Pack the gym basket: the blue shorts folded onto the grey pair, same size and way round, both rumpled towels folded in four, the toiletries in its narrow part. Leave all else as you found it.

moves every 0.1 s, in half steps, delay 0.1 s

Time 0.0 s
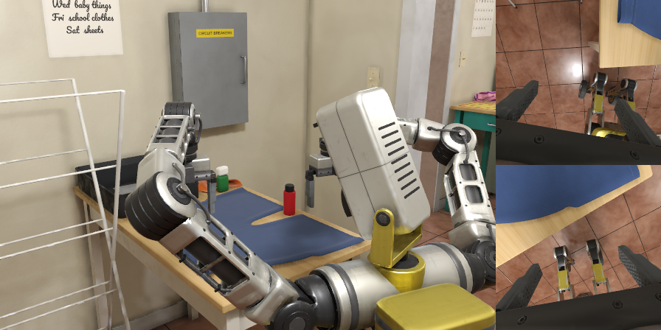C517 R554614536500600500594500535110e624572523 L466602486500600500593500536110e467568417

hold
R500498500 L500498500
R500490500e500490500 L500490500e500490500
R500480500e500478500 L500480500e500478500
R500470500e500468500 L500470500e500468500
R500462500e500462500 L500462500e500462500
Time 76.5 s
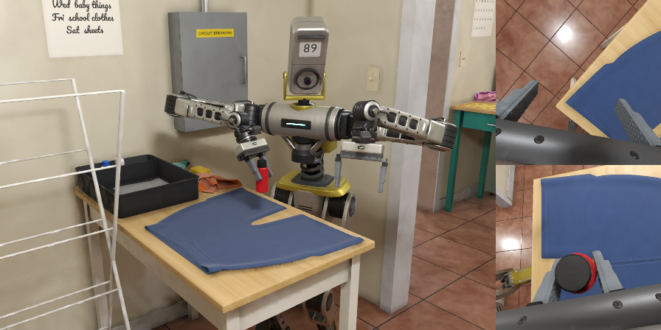C517 R512622618539581456425501434042e434571685 L577613560489597476409500541110e646584598

R430494493500534502500
R430496495500534500500
R430496495500534500500
R432494496500534500500e494496538
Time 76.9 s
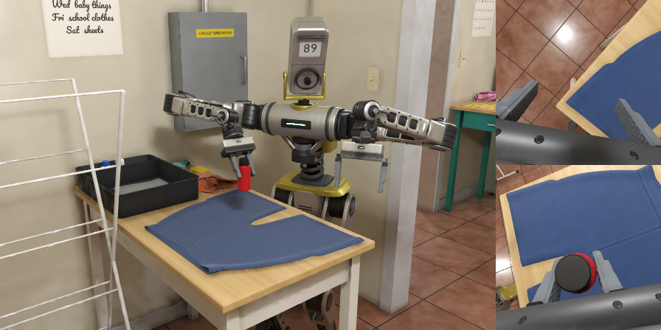C517 R497621617527581448411501455042e431572695 L577613560489597476409500541110e646584598

R430494495500534500500
R430494495500534502500
R430494495500534502500
R430494497500536500500
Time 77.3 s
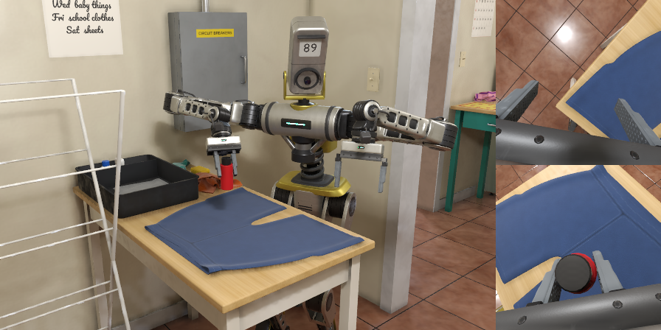C517 R483620616514581443403500476042e430572703 L577613560489597476409500541110e646584598

R430494497500536500500
R430494497500534500500
R430494497502534500500
R429494499502534500500
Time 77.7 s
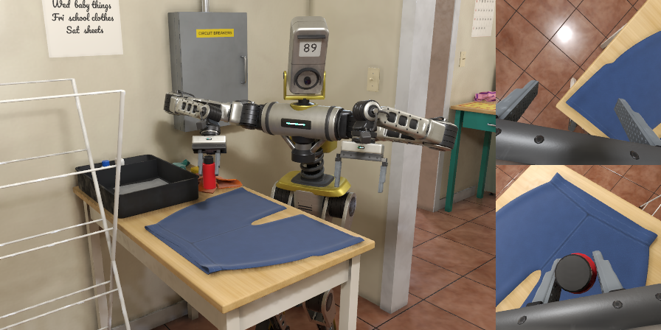C517 R466618615497581441400501506042e429574708 L577613560489597476409500541110e646584598

R431494499500534500500e502492510
R431494503500534502500e502492510
R428494521500536502500
R431500540500534500500
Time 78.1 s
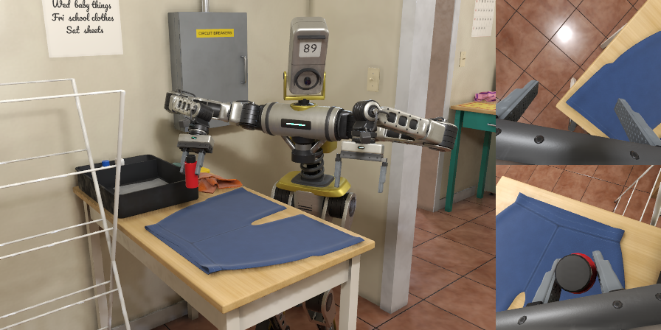C517 R452617615483581444404500528042e429573710 L577613560489597476409500541110e646584598

R457500532500520500500
hold
hold
hold
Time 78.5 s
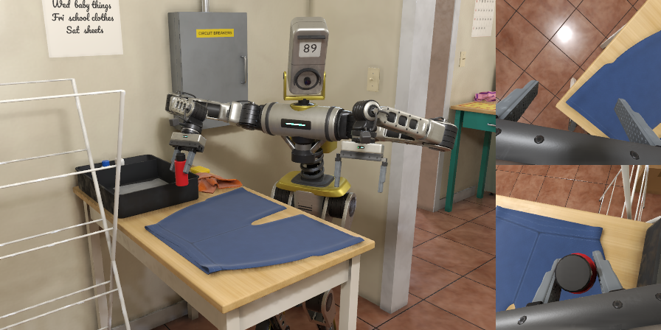C517 R443617620475581448410500543042e429575716 L577613560489597476409500541110e646584598

R468500523500516500500
R436500547500532500500
R424500557500536500500
R424500557500536502500
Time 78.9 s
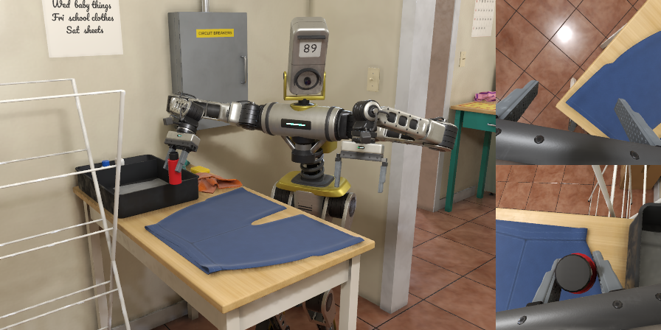C517 R434617627467581452418500557042e429577720 L577613560489597476409500541110e646584598

R425502555500536502500
R426502557500538500500
R426500557500538500500
R426500557500536500500
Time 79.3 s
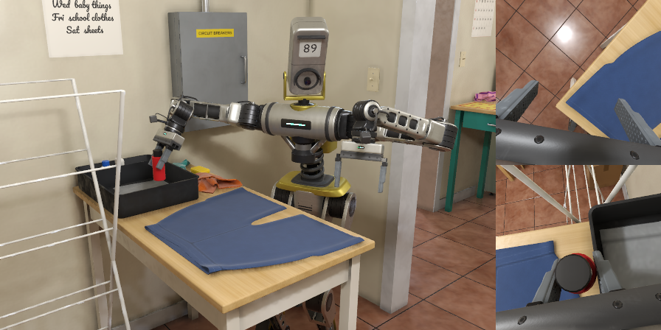C517 R417618639455581463436500577042e431581729 L577613560489597476409500541110e646584598

R428500558500536500500
R428500558500536500500
R429500556502536500500
R428500558502536502500
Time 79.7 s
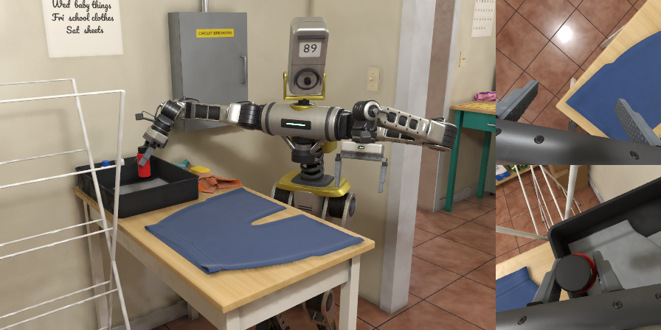C517 R401618652447581476460500592042e432584735 L577613560489597476409500541110e646584598

R428500558500538502500
R428500558500538500500
R431500556500536500500
R430500558500536500500
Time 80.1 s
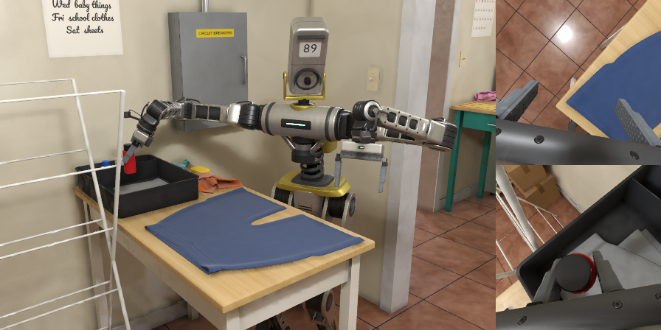C517 R385618664442581493487500599042e433585737 L577613560489597476409500541110e646584598

R430500558500536502500
R433500556500536502500e498492490
R434500561502532500500e497492491
R437500565500528500500e499496494
